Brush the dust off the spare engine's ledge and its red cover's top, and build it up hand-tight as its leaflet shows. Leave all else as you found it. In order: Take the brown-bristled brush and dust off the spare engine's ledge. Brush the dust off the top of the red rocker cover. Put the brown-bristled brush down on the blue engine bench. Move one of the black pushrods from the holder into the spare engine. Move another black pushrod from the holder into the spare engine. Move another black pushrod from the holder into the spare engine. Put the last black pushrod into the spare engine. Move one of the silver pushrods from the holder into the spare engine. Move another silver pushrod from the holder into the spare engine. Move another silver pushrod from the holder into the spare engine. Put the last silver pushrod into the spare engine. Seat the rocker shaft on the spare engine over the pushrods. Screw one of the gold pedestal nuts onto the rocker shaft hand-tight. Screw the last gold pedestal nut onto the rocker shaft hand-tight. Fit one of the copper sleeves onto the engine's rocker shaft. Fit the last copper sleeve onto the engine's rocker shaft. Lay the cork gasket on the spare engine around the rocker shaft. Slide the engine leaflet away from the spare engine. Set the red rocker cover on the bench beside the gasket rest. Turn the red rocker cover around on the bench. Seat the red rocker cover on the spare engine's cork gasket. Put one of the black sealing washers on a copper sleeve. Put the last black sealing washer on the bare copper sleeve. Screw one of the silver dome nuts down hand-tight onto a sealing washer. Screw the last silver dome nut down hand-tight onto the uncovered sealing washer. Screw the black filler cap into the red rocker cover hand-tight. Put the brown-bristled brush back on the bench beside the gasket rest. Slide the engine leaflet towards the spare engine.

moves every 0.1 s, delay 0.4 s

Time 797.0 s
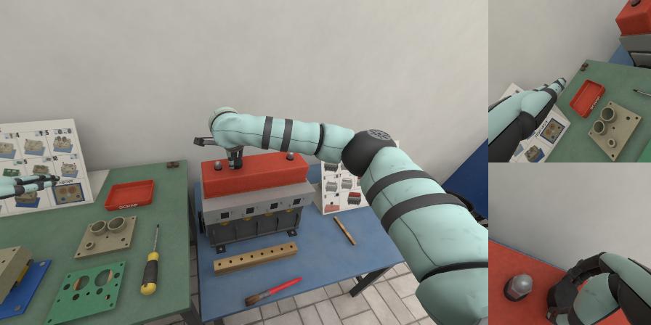C538 R496591363500600500525500597036t515516604i520564605m505566605e563549317 L398575299500600499504499400025t546413563i522380581m504371586e369537208 E486533

Rt499493500i499505500m500505500
Rt498494500
Rt498496500m500502500
Ri500501500m500499500
R501499499500494500500t499500500
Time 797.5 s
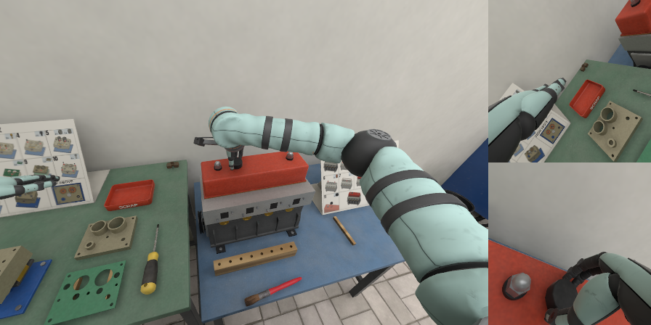C538 R496591363500600500526500597042t516514604i521567605m505568606e562549318 L398575299500600499504499400025t546413563i522380581m504371586e369537209 E486533

R502498499500473500500t499500500i500499500
R504497499500454500500
R504498499500447500500
R503499499500446501500
R502498500500446501500
